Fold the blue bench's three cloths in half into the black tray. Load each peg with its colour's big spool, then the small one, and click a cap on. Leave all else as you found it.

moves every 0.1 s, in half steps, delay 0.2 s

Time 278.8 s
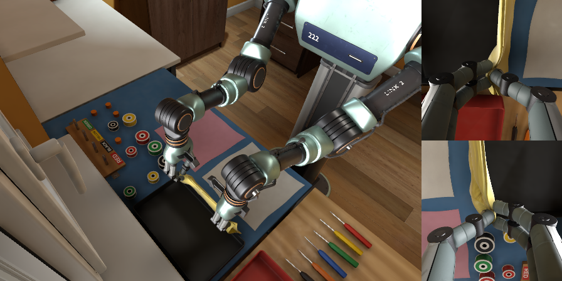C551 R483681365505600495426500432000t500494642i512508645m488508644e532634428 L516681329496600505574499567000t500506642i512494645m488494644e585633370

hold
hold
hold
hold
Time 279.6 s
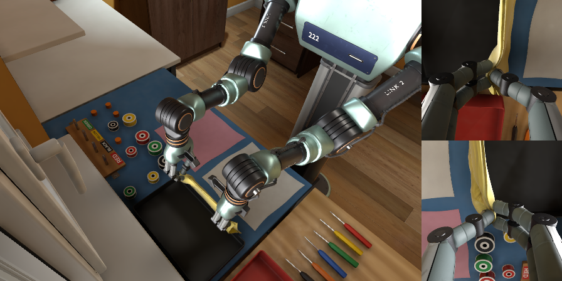C551 R483680365505600495426500432000t500494642i512508645m488508644e532634428 L516680329495600505574501567000t500506642i512494645m488494644e585633370

R485508485493500510500 L487512485492500507500
R487512485493500510500 L487510485492500507500
R489512485493500510500 L487510485492500507500
R487510485493502510500 L487510485492500507500
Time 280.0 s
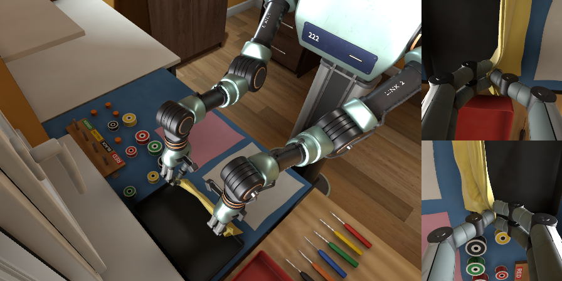C551 R480683362499600491427493433000t500494642i512508645m488508644e532634428 L513683326491600500574507567000t500506642i512494645m488494644e584633370

R487512487493502510500 L487512485491500509500
R487514487493500510500 L487514487491500509500
R489516489493500510500 L489516487492500507500
R487514489493500510500 L489514487492500507500
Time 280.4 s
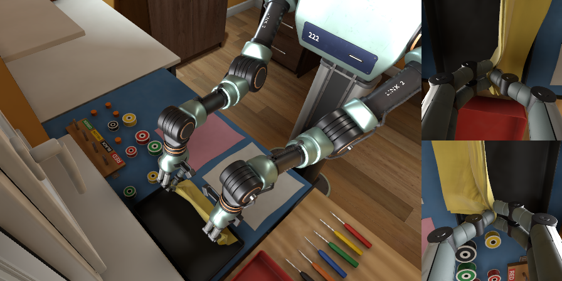C551 R477686358492599486427485434000t500494642i512508645m488508644e532634428 L509686322485599494573515566000t500506642i512494645m488494644e585633370

R487514489491500509500 L487514487492500507500
R485514489491500509500 L489514489492500507500
R487514489494500508500 L487514489492500507500
R487512489494500508500 L489516489492500507500
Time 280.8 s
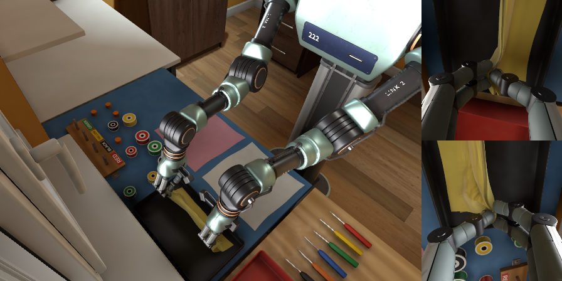C551 R473689355486597481428477435000t500494642i512508645m488508644e532635428 L506690319480597488572523565000t500506642i512494645m488494644e585633370

R487514489493500510500 L489514487492498507500
R487516489493500510500 L489516489492498507500
R489516489495500510500 L487514489490500507500
R489516489495502512500 L489516489490500505500
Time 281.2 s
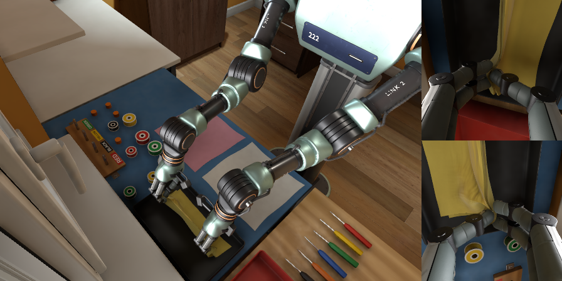C551 R470693352480595477430470436000t500494642i512508645m488508644e532635428 L503693317475595482570530564000t500506642i512494645m488494644e585633369

R489516489495502512500 L489516489492498505500
R489516489495502510500 L489514489492498507500
R487514489493500510500 L487514487490500507500
R487514489493500510500 L487514487490500507500
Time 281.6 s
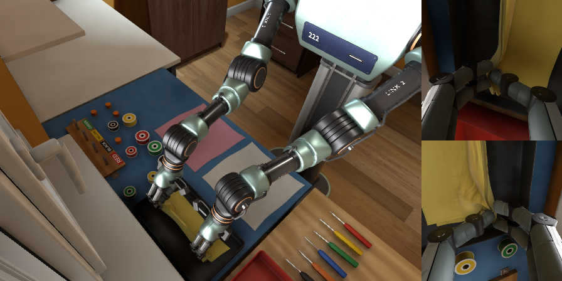C551 R467697349472593474432462438000t500494642i512508645m488508644e532634428 L500697314472593475568538563000t500506642i512494645m488494644e584632369

R487514489491500509500 L487512487492500507500
R487510489492500507500 L489512489494500508500
R490508493494500506500 L493506492494500508500
R494502496 L496502496496500506500
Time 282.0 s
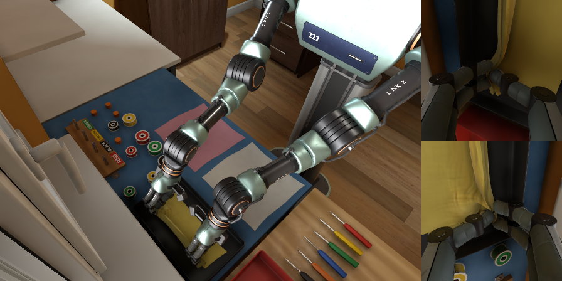C551 R464701346467589469434455440000t500494642i512508645m488508644e531633427 L496701311467589469566545560000t500506642i512494645m488494644e583630367

R500500500498500502500 L500500500
L502498500
R502498502
hold
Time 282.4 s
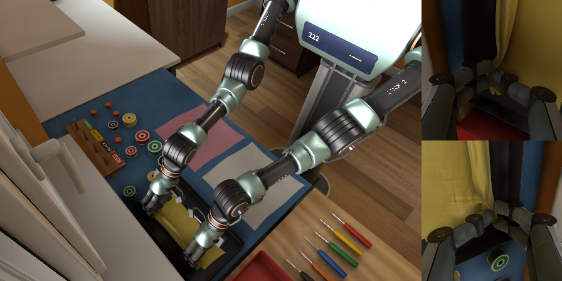C551 R462702345465588467435452441000t500494642i512508645m488508644e529631427 L495701309464587467565549559000t500506642i512494645m488494644e583630367

Rt500521487i500481491 Lt500478486
Rt500513493i500488495m500489495 Lt500486492i500511494m500510495
R502496502t500496500i500503500m500503500 L504496502t500503500i500496500m500495500
R500494502502500500500t500483503i500513502m500514502 L502494500t500516503i500485502m500485502
R500492500t500481503i500515502m500516502 L500492500502500498500t500519503i500483502m500483502
R502490500t500484503i500513502 L500490500m500486502
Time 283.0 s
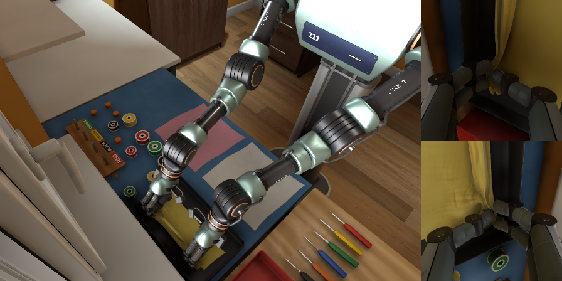C551 R462702345465588467435452441000t500493642i512509645m488509645e529631427 L495702309464587467565548559000t500508642i512492645m488491644e583630366

R502492500500500498500t500493501i500506500m500506500 Lt500507501i500493500m500494501
R502494502i500502500m500502500 L504494502t500501500i500498500
R502494502 L502492502
hold
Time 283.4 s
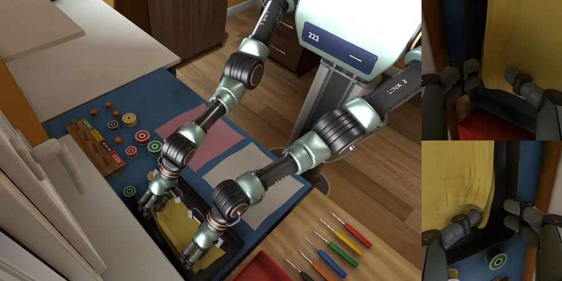C551 R462700345465588468435453441030t500476645i512523647m488523646e529630426 L494701309465588468565547559031t500525645i512477646m488477646e582628366

hold
Rt500501500
hold
R502494502t500495500i500505500m500505500 Lt500505500i500496500m500495500
R502488504t500489500i500511500m500511500 L504488502t500511500i500489500m500489500
R504478504502500500500 L504478502i500490500
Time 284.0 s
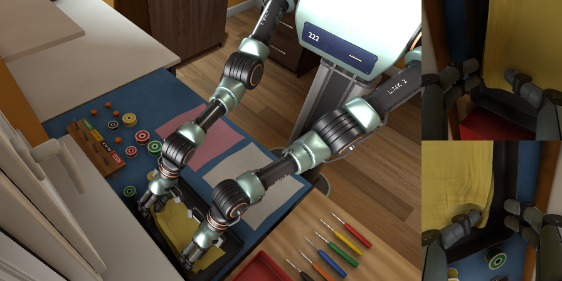C551 R462700345465588468435453441030t500476645i512523647m488523646e528630426 L494700309465588468565547559030t500524645i512476647m488477646e582628366

R508464506502500498500 L506464504502500498500
R508452506504500496500 L509452509504500494500
R511450513506500492500 L515450511506500492500
R517456517509500491500 L521458515509500491500
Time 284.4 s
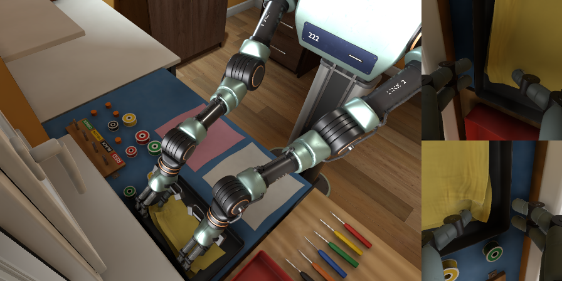C551 R462695345466589469434454440051t500466645i512533647m488534646e530631427 L495695309466589469566546560051t500535645i512467647m488467647e583630367

R529462524513500487500 L531462520513500487500
R534468528515500483500 L539468524515500483500
R538476532517500481500 L542476527517500481500
R538484532517500481500 L542484529517500479500
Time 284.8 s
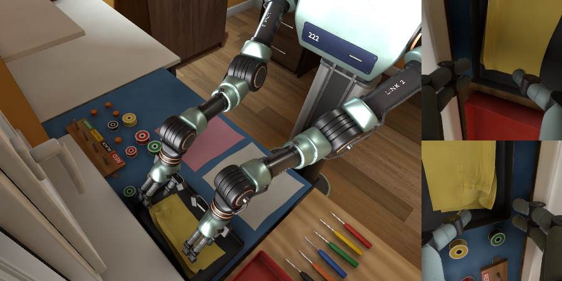C551 R467686349474593476431464437052t500465645i512534647m488534646e532632426 L500686313473593476569536563052t500535645i512466647m488466647e584631369

R536492532517500481500 L540492529517500479500
R534496532517500481500 L536496528517500481500
R534498532517500481500 L538500528517500481500
R532500530517500481500 L536500528515500481500
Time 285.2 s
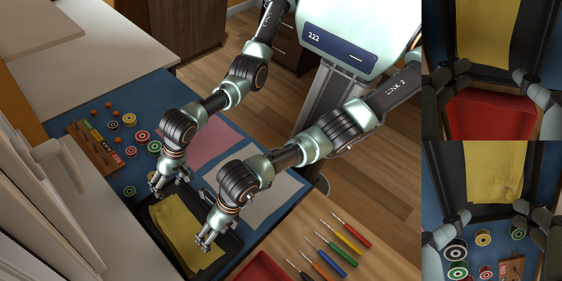C551 R475684356487599488427483434052t500465645i512534647m488534646e532632426 L509684319487599489573517566052t500535645i512466647m488466647e583631369

R527502524513500485500 L529500522513500485500
R517500515509500491500 L517500515509500491500
R509500509 L510500507
hold
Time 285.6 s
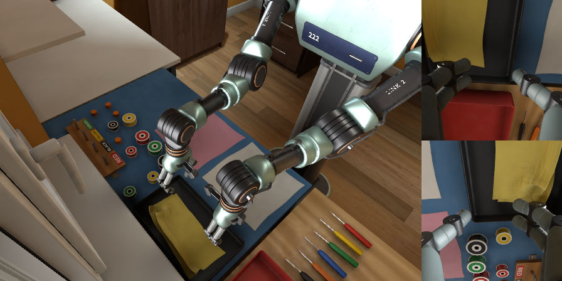C551 R481685362499600499426498433052t500465645i512534647m488534646e531631425 L515685324499600499574502567052t500535645i512466647m488466647e583631368

hold
hold
B499498500
B494492500
B487484500
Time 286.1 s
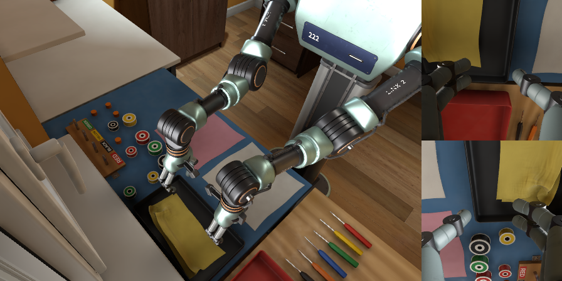C551 R482685363500600500426500433052t500465645i512534647m488534646e531631425 L516685325500600500574500567052t500535645i512466647m488466646e583630368

B480475500
B474467500
B468461501
B463455501
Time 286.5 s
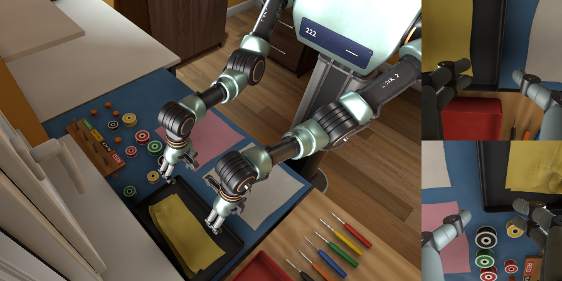C551 R481685372500600500426500433052t500465645i512534647m488534646e531631433 L515685334500600500574500567052t500535645i512466647m488466647e583631376

B461451501
B459449500
B458448500
B458448500
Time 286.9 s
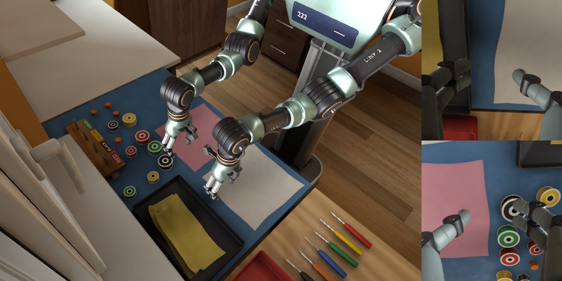C551 R480685398500600500426500432052t500465645i512534647m488534646e529631457 L514685360500600500574500567052t500535645i512466647m488466647e581631400

B460450501
B462453501
B466458500
B471464500
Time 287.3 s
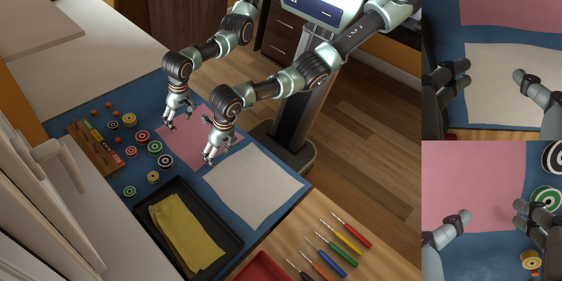C551 R478685426500600500426500432052t500465645i512534647m488534646e527631486 L512685389500600499574500567052t500535645i512466647m488466647e580630429

B476469500
B481476500
B488486500
hold
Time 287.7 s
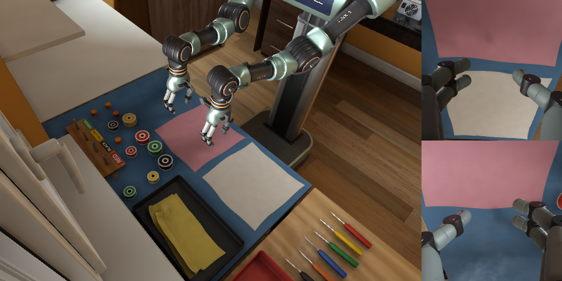C551 R476685445500600500426500432052t500465645i512534647m488534646e526631507 L511685408500600499574500567052t500535645i512466647m488466647e578630449

hold
hold
hold
hold
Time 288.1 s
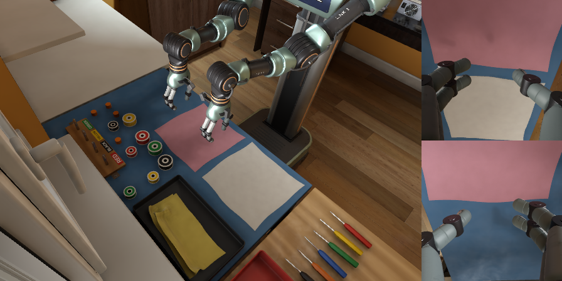C551 R476685448500600500426500432052t500465645i512534647m488534646e525631511 L511685410500600500574500567052t500535645i512466647m488466647e578630454

hold
hold
hold
hold
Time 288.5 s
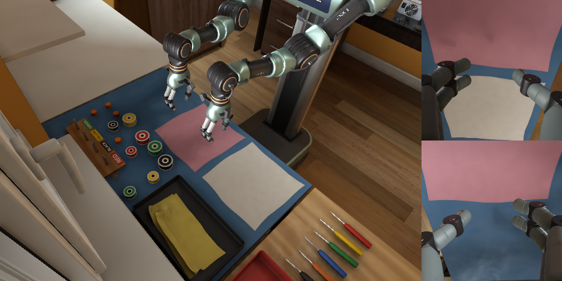C551 R476685448500600500426500432052t500465645i512534647m488534646e526631511 L511685411500600499574500567052t500535645i512466647m488466647e578631454

hold
R504504502 L502504502
R506514502 L504512502
R510528501 L506524500
